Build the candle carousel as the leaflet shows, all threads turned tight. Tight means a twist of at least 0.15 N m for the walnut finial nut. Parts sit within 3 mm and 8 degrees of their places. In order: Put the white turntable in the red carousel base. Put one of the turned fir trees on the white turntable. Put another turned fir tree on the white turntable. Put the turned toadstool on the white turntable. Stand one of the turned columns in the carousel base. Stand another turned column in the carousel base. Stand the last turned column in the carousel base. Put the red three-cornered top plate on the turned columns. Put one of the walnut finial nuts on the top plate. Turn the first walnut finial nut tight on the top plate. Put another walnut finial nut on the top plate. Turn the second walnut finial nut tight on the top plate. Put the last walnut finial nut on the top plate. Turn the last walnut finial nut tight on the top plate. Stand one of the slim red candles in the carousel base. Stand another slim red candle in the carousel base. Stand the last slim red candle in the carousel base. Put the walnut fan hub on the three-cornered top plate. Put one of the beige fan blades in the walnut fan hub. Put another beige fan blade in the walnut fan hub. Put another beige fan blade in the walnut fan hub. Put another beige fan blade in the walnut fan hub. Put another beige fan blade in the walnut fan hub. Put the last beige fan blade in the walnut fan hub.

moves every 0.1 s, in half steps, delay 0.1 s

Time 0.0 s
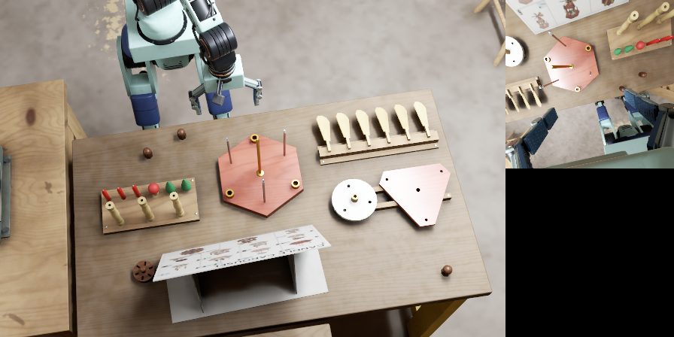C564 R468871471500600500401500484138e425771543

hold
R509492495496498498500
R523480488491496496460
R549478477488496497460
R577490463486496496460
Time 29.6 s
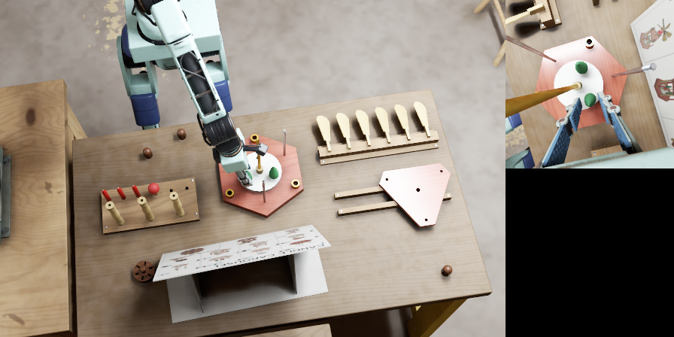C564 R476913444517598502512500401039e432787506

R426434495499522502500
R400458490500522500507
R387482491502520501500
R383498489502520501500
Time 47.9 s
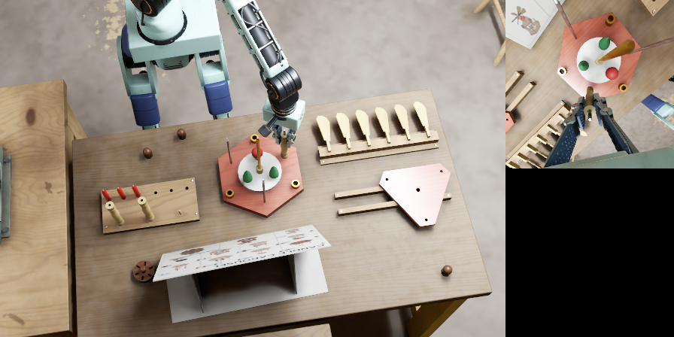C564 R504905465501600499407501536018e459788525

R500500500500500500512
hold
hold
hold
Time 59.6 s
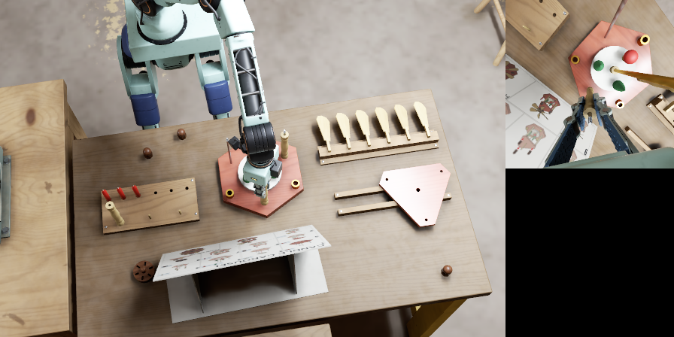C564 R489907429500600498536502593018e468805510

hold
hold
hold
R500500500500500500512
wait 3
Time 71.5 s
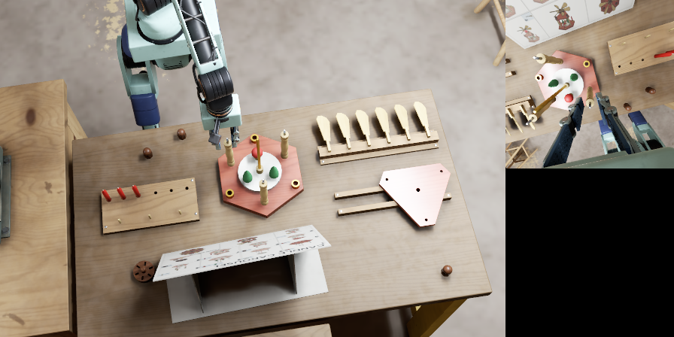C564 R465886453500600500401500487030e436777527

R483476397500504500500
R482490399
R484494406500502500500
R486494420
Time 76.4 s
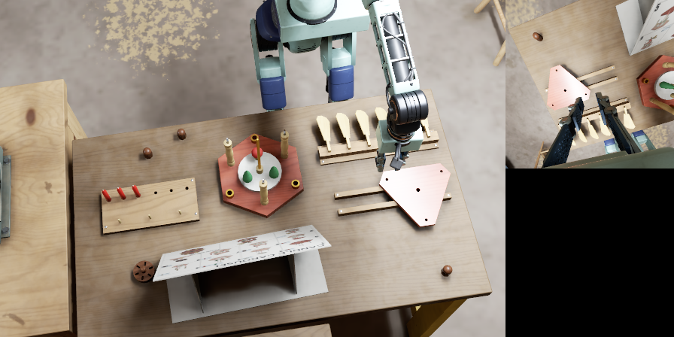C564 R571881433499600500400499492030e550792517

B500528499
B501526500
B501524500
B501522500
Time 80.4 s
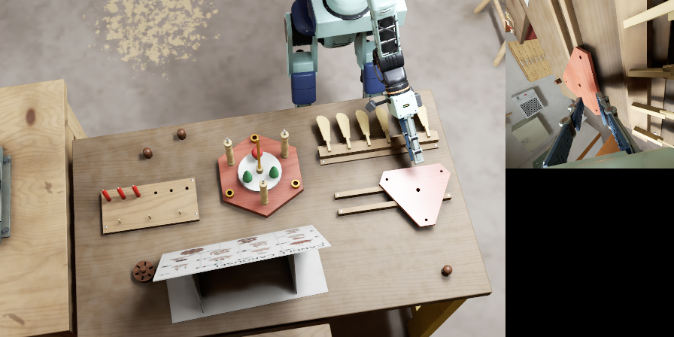C564 R595919458528563428491577563030e554789519

hold
R501516498
R501532498
R502532496499500502500
R502520496
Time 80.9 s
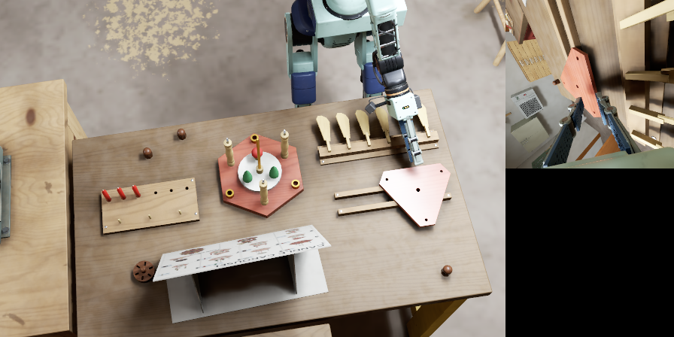C564 R595923457528563428490577563030e555794514

R502510496
R501506494
R501504492
R501504494
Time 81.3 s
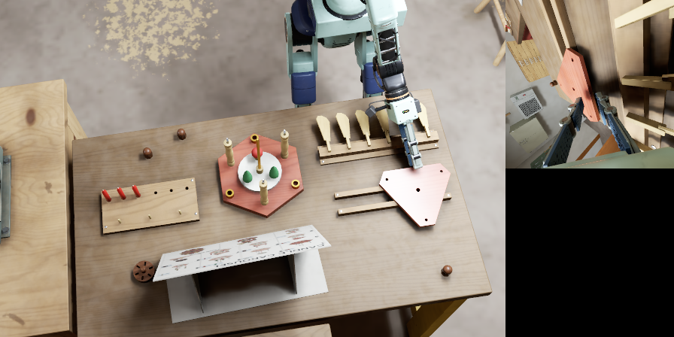C564 R595925456528563427490577563030e555796513

R501506492
R500508489
R501508487
R501506487
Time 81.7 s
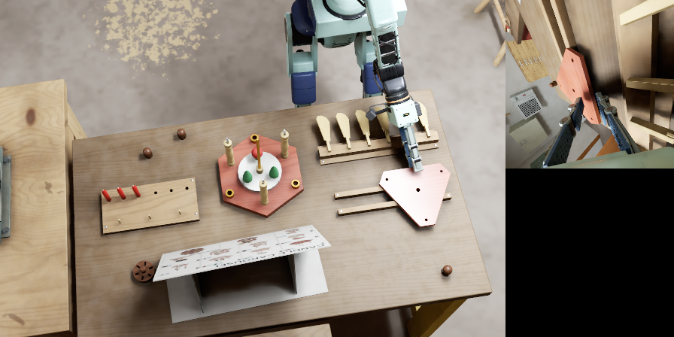C564 R595927454527563427490577563030e555797511

R501504492
R501502498500500500494
R499496502494500499500
R501490503487500499488
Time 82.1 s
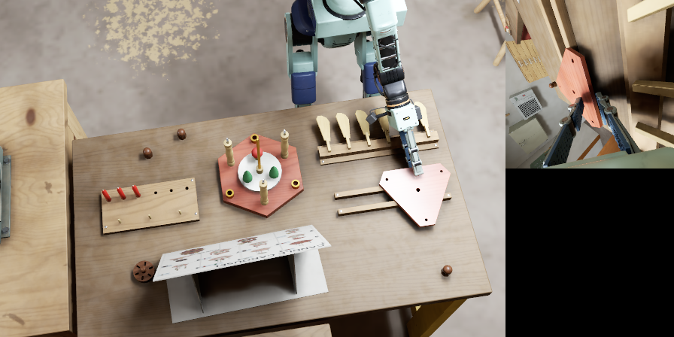C564 R595927453527563427490577562026e555798510

R501484503479500498500
R501478503472500495493
R500476500467500495500
R501476498469500496493
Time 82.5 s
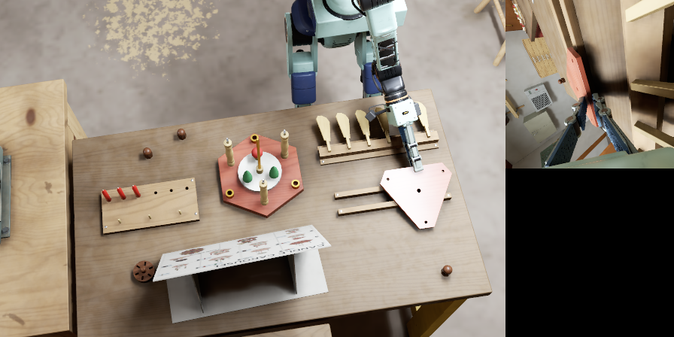C564 R595924453529549418492587548013e556805505

R501480498476500496487
R501486498482500497500
hold
R501496498
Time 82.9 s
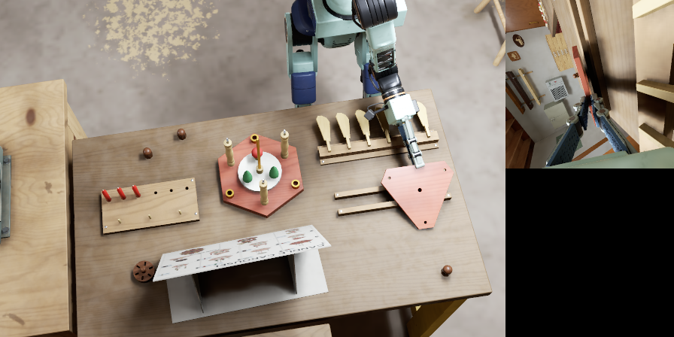C564 R596920453530534411494594534010e557811501

hold
hold
hold
R498478499496502498500
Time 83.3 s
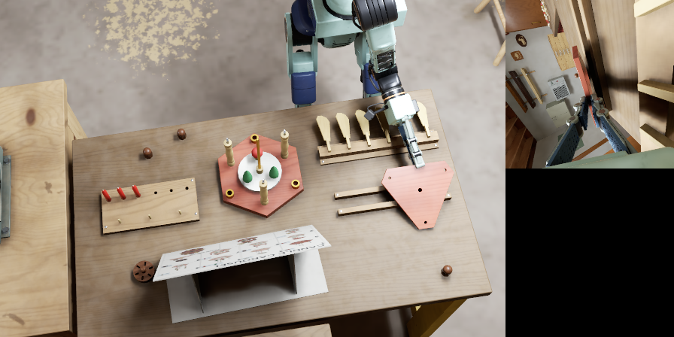C564 R596920453530534411494594534009e557810501

R492454494494502498500
R468438478492502494500
R444434459487502490500
R423436450485502489500e450470526
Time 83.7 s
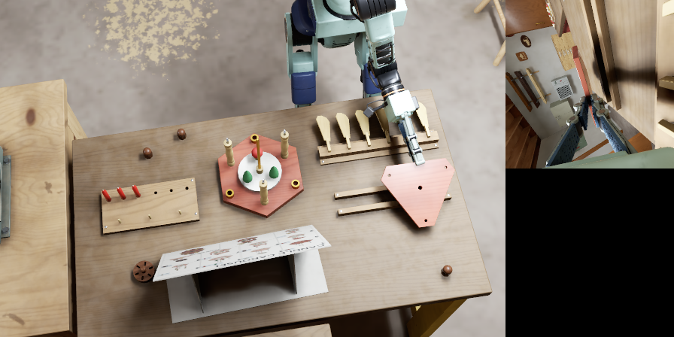C564 R591910449530529409498595530009e551802507

R411438449482502490500e449476524
R405440457482502490500
R398442463482504490500
R394444474483502493500
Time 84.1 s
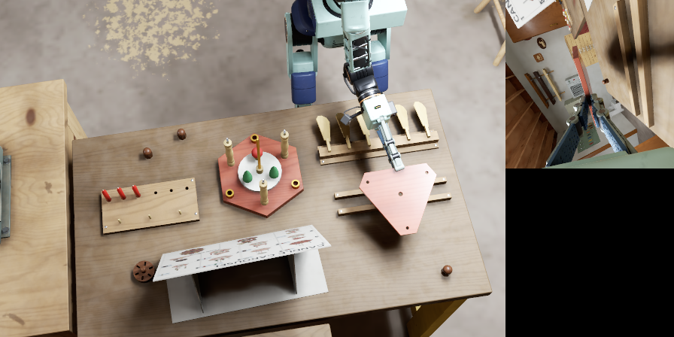C564 R575898440531518407504598520009e542798511

R392446484484500496500
R389448496488500497500
R390454508492500499500
R388458518493500501500
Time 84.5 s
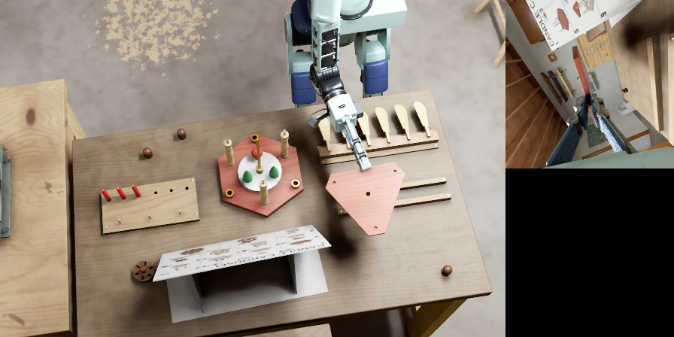C564 R548885436532507405508599510009e527793521

R387462526492498503500e463488536
R389468535496498505500e469488537
R392472543500498504500e472484540
R397474554502498505500
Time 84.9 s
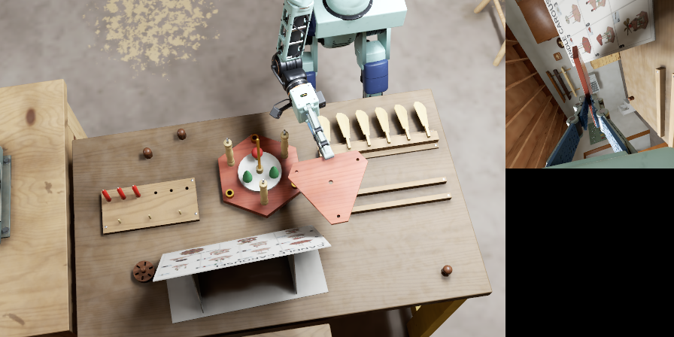C564 R524878443534505406506600508009e520790529

R398474561503500508500
R403468565499502506500
R411462566494502504500
R416464569490502502500
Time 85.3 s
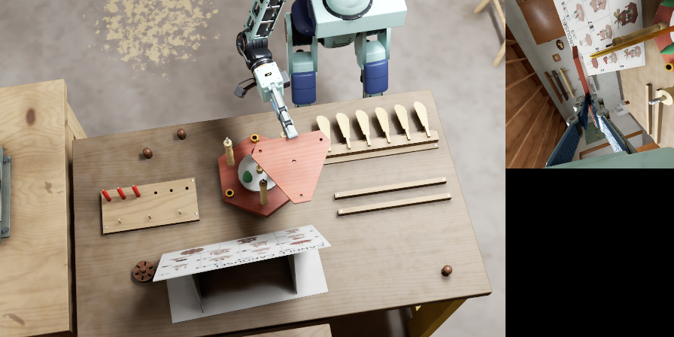C564 R504872455534509406501600510009e516787537

R422472567488504502500
R439500550488504502500
R460530533488504502500
R478540515
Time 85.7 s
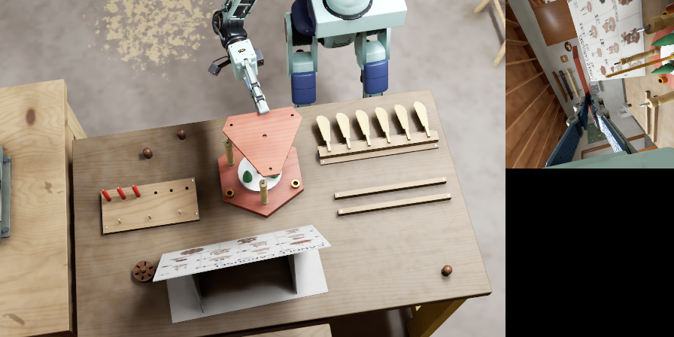C564 R487869469532502405499600502009e506791541

R492534503496502500500
R500518500
hold
hold
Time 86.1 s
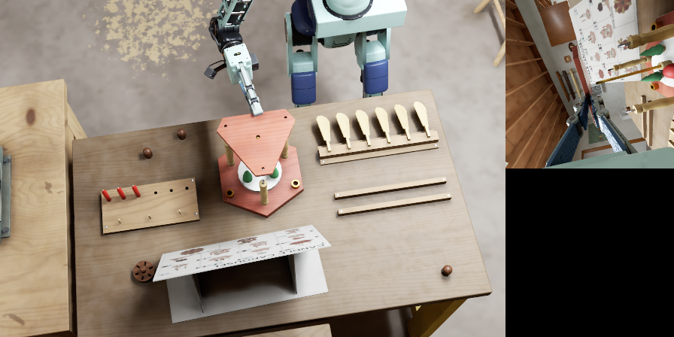C564 R485875470531500405499600499009e502795539

hold
hold
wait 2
R499506506
R497514512
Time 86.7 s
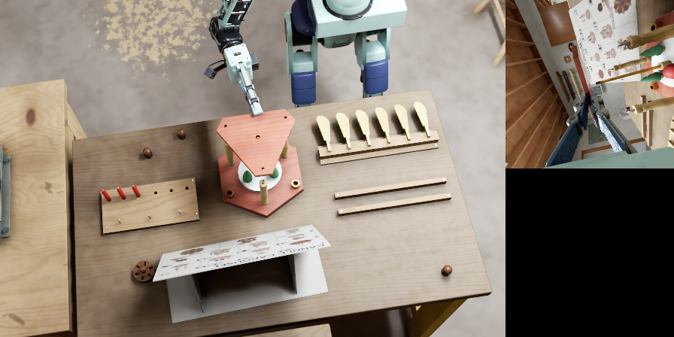C564 R485875471531500405499600500009e502795539

R495524511500500500500
R498528506
R499534502
R500540500
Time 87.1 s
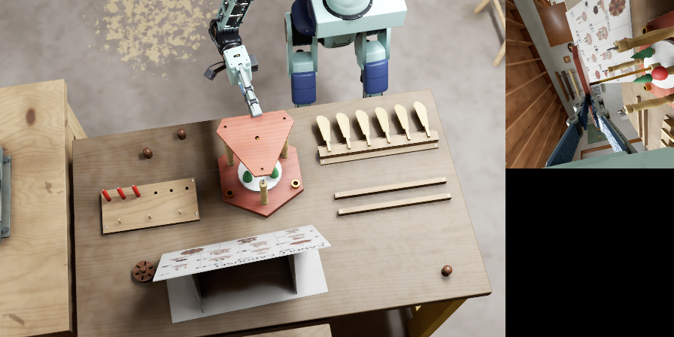C564 R485881472531500405499600500009e498800538

R500544500
R500540500
R500532500
R500524500
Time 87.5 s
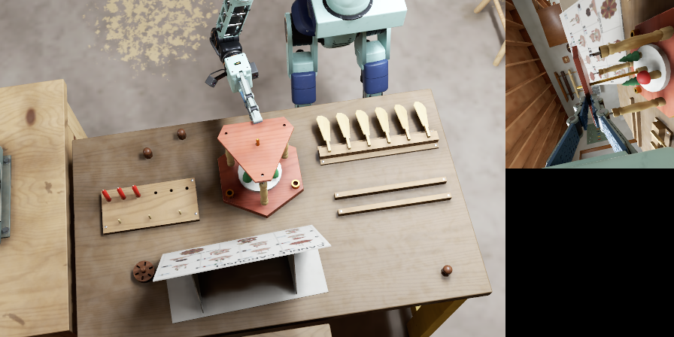C564 R485890472532500405499600500009e493807535

R500514500
hold
hold
hold
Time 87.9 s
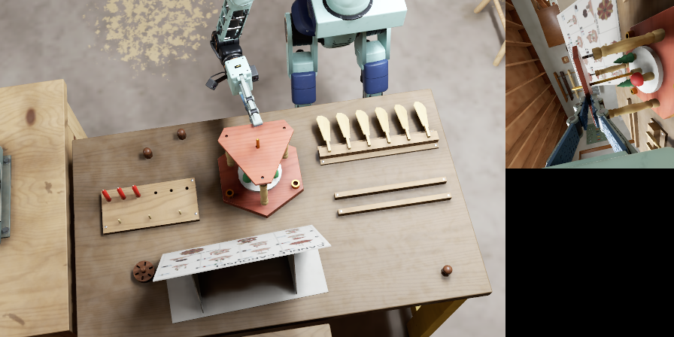C564 R485892472531500405499600500009e492808535

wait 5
R500500500
R500504500499498502500
R501508503
R499510502
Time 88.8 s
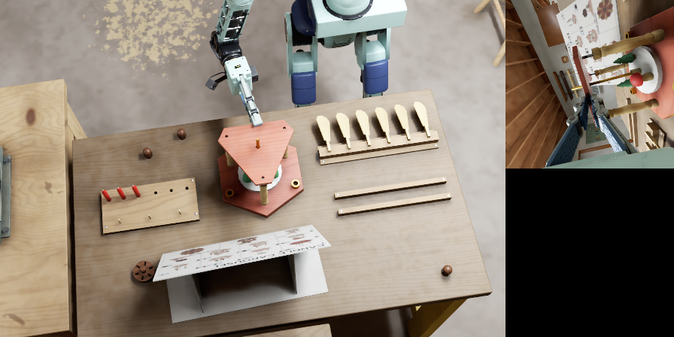C564 R485893472532501405498600500009e492809534

R500510500
R500512500
R500510500
R500510500
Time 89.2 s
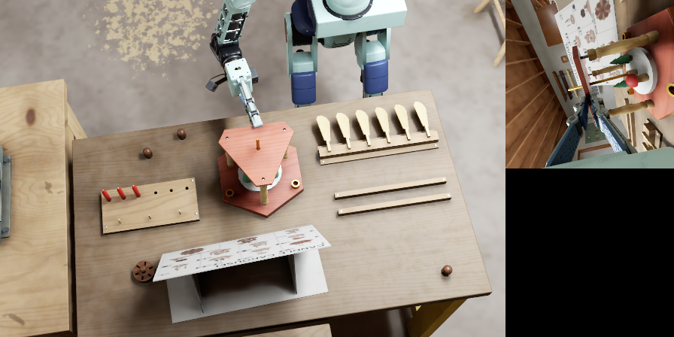C564 R485895473532501405498600500009e490811534

R500510500
R500510500
R500510500
R500510500
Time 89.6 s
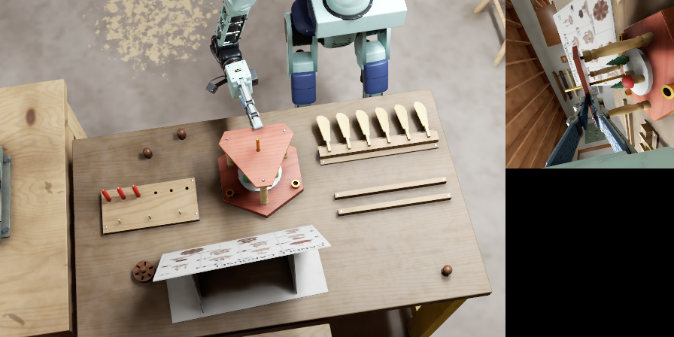C564 R485897472532501405498600500009e489813533

R500506500e493504506
R500502500e494500508
hold
hold
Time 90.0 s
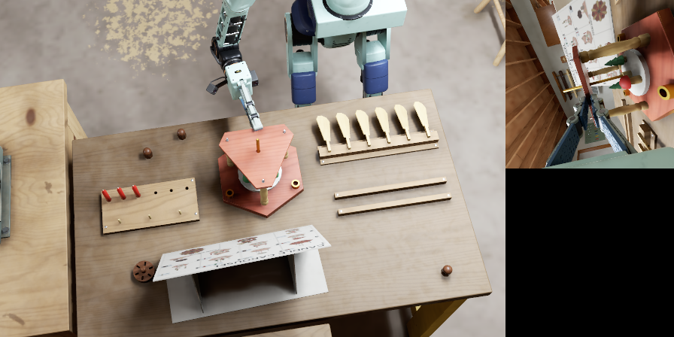C564 R485898472532501405498600500009e488814534

R500500500500500500511
hold
hold
hold
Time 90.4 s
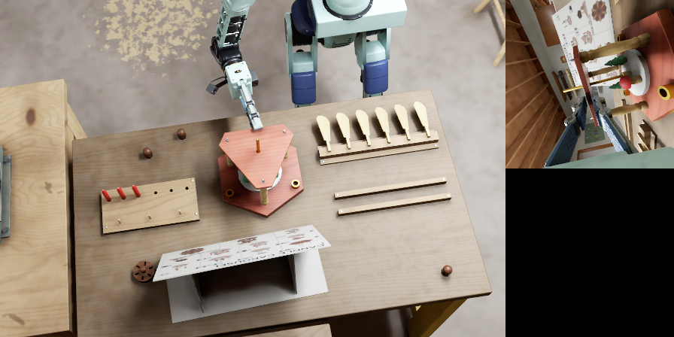C564 R485898472532501405498600500020e488813534

R497500512
R489496530
R486478538501504507500e497468542
R492448529505512519500e527424553
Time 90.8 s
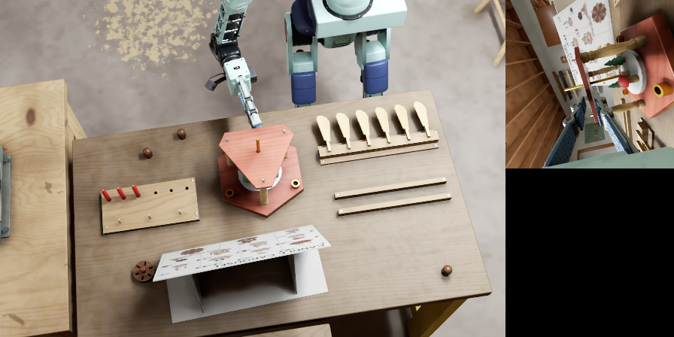C564 R483896477531502405496600500020e487811538

R477436512509520534500
R444448494512528549500
R410472481511528550521
R390498477509524541500
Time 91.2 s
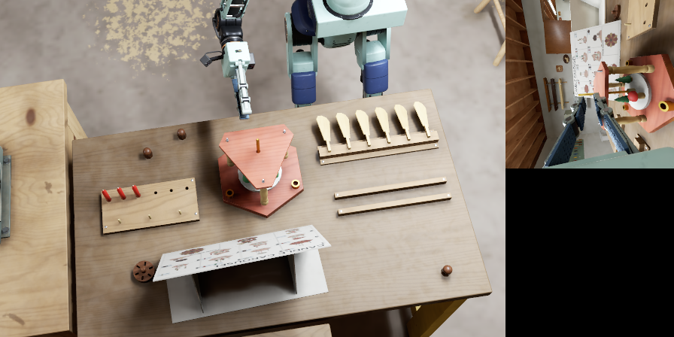C564 R472886477510515402466594511021e499794544

R378512476508524538500
R375518477510524539500
R379516483512526542500
R378514491518528545500
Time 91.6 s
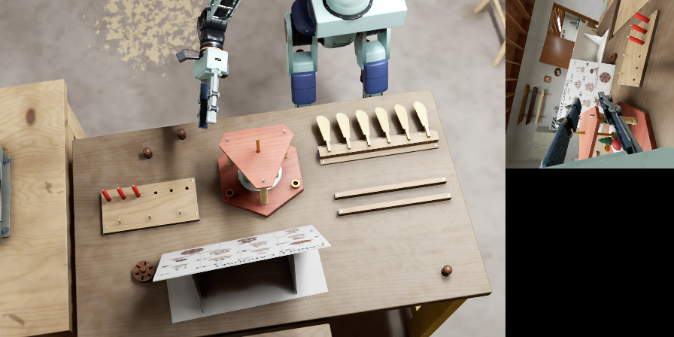C564 R448888472492521402446581522041e498796542

R381510499527528549500
R385504505535530552500
R388494513538532553500
R384486522540532554500e537494464
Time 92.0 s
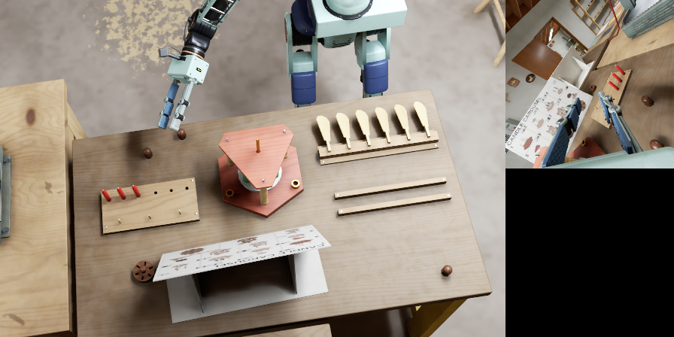C564 R420889473459532415427544552041e502796537

R388474528544530549500e540494463
R390462534549530543500e544492464
R395450542552532537500
R399444548552530535500
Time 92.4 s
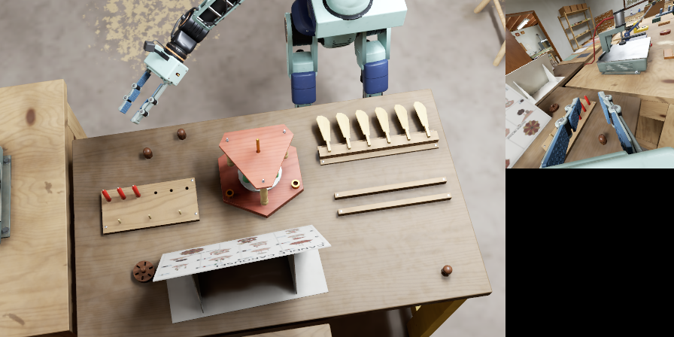C564 R396880480431539439433498574041e510795530

R409442555548534525500
R423444563541546511500
R451458559534552497500
R479476545527554483500
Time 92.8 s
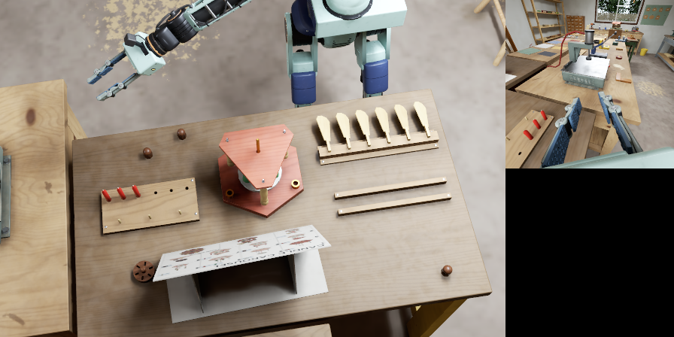C564 R380869492415546475458467585041e516796524

R511508526521540470500
R547544503515516454500e466480555
R571566482507496449500e461482562
R582576461501488452500e466492544
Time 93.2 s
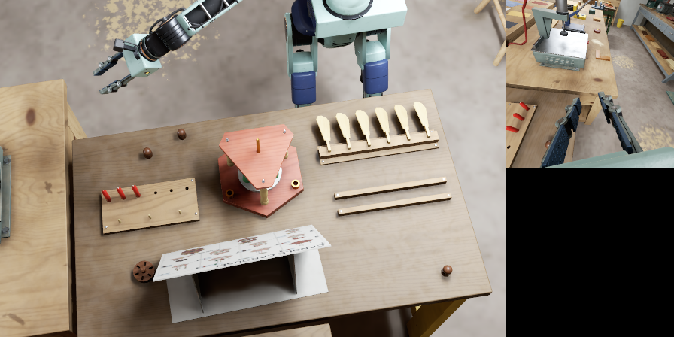C564 R388876495430571495462468587041e511793532

R589582453500486454500
R593582455498486454500
R592566463497482455500
R586542471501474457500
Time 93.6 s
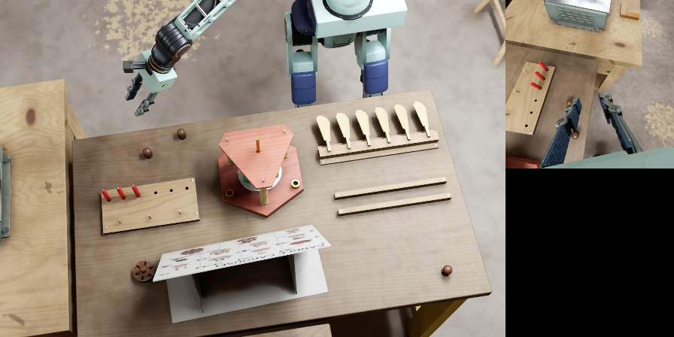C564 R405891487454588490447482583041e506793536

R571516482509460469500
R549500493515444485500
R533492499519434495500
R524486504522432499500
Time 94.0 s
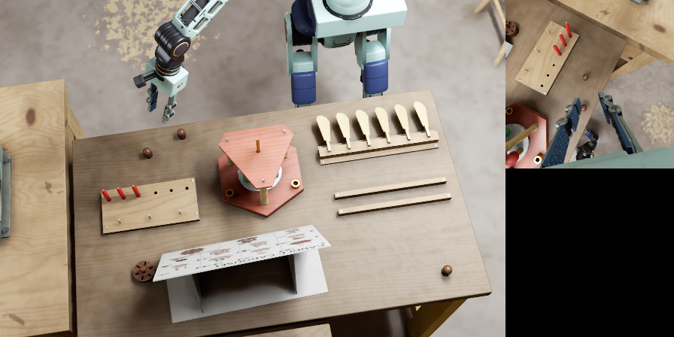C564 R419894484475596487417485553041e502793543

R521488502520432498500
R518494503519432497500
R516504504519430497500
R516512503519430497500
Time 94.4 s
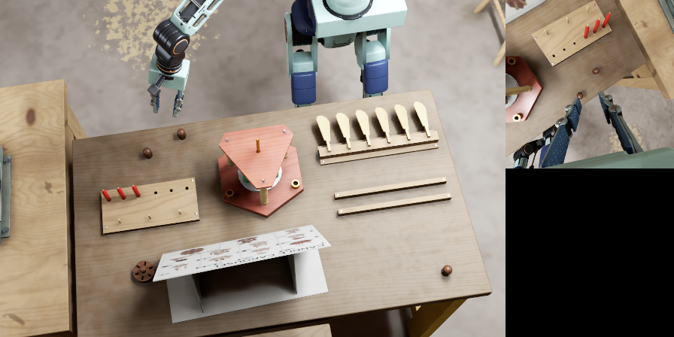C564 R423892485482598491402482502041e500794546

R514522502517430496500
R513528501515430496500
R509536504513430495500
R508544501510430496500
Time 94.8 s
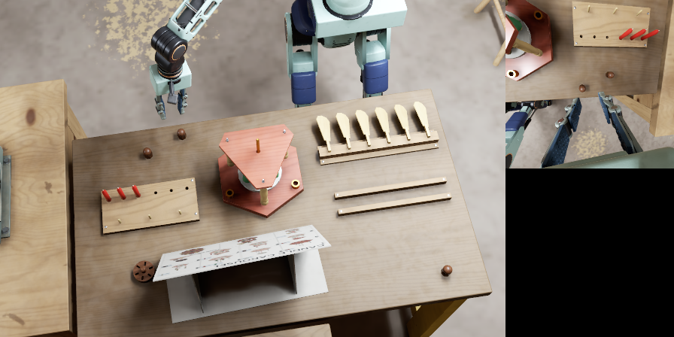C564 R426898486489599495414487450041e495798546

R506554502510430496500
R504560502509430493500
R504568500509432493500e458548502
R502570501507436494500
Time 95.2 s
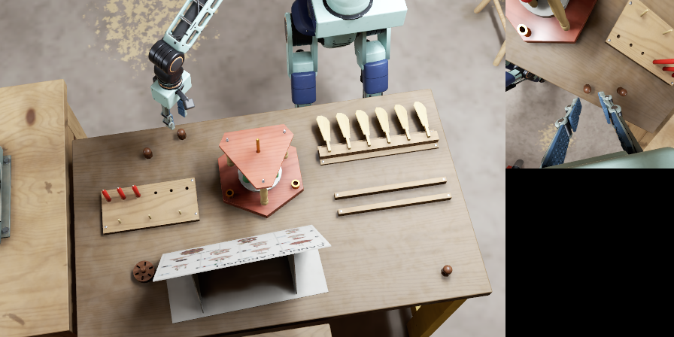C564 R427911486495600498450496413041e487806546

R502560501504446495500
R500542500502464496500
R501522498501482498500
R500508500
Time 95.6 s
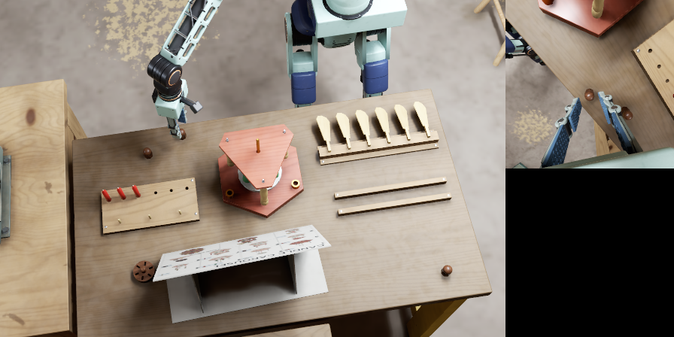C564 R428921486499600500478500403041e482813546

R500502500
R500500500500500500500
hold
hold
R500514500
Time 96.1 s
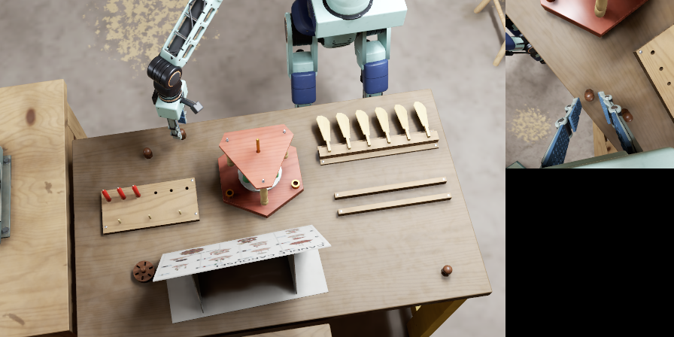C564 R428921486499600500478500402041e482813546

R500530500500498500500
R501538498
R501536498
R500530500
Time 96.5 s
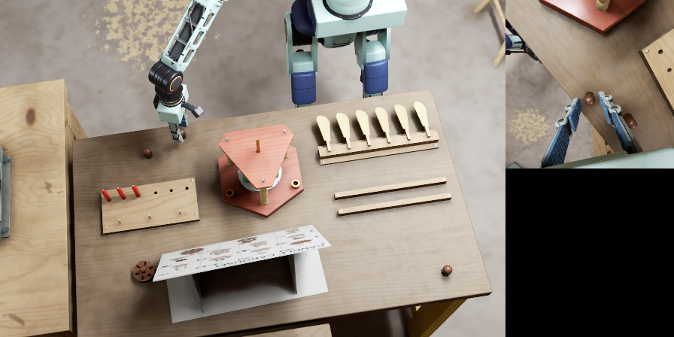C564 R428928486499600500479500402041e480817544

R499522502
hold
R500502500
R500500500500500500460
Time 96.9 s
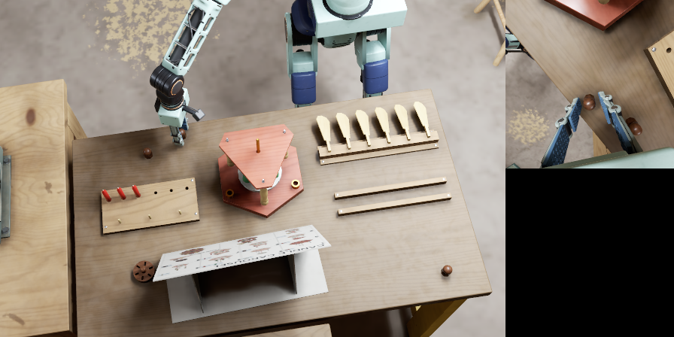C564 R428931486499600500479500402041e480818544

R500500500500500500460
R500500500500500500461
hold
hold
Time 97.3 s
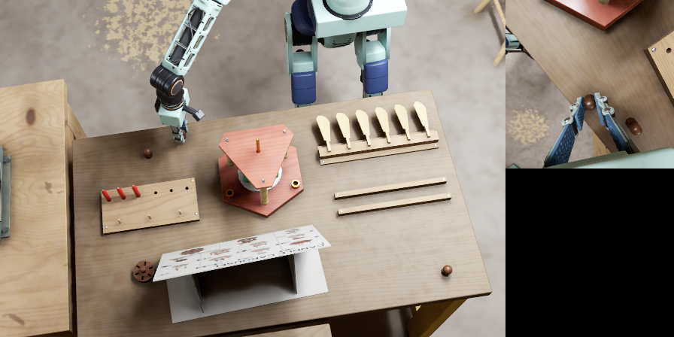C564 R428931486499600500479500402023e480818544

hold
hold
hold
R500480500500496500500
R501454498500492500500
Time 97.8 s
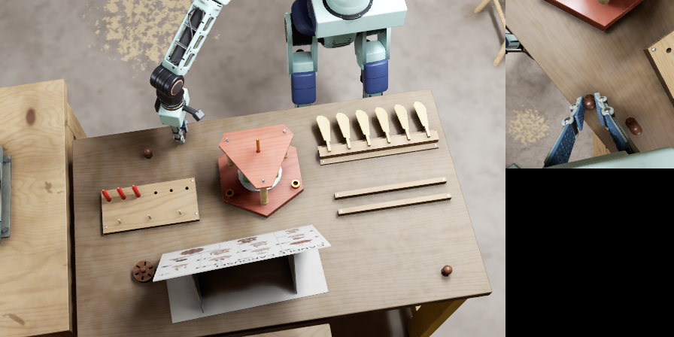C564 R428931486499600500480500402023e480818544

R505424498500488500500
R511406494500482500500
R520396484500476500500
R529396473501474498500
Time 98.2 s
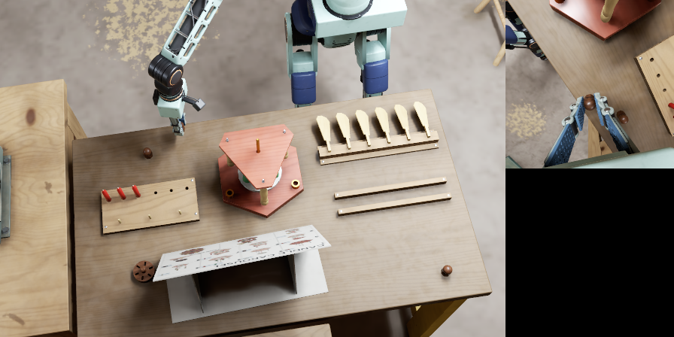C564 R429914485498600499491499400023e485808547

R542400462503472499500
R554412449503472499500
R565428439502472501500
R572444433500474500500
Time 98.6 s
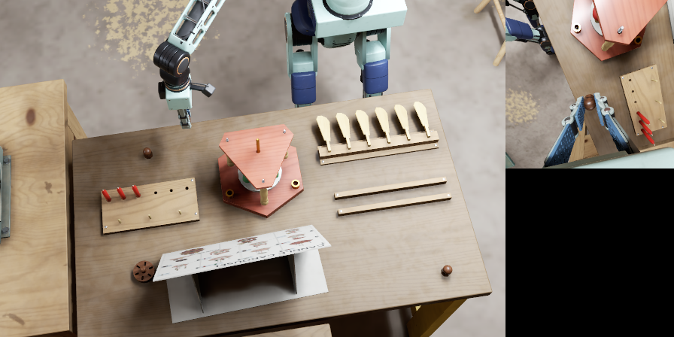C564 R437895477498600500509500400023e490802546

R579458427500476500500
R580472423501476498500
R584482421501478498500
R584488421500482500500e521512457
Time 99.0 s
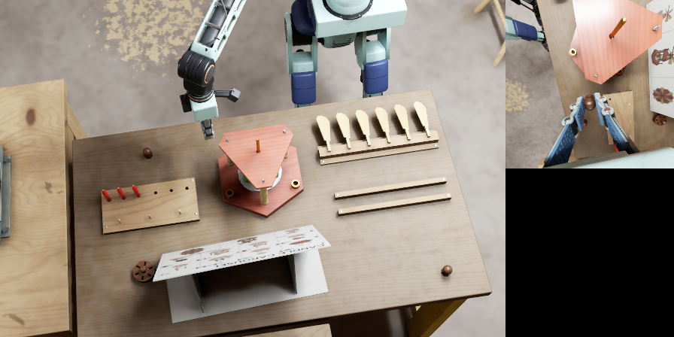C564 R456885460499600500530501405023e498800536

R585490419500484500500
R581492422498486499500
R579496423498484499500
R575498430500482500500
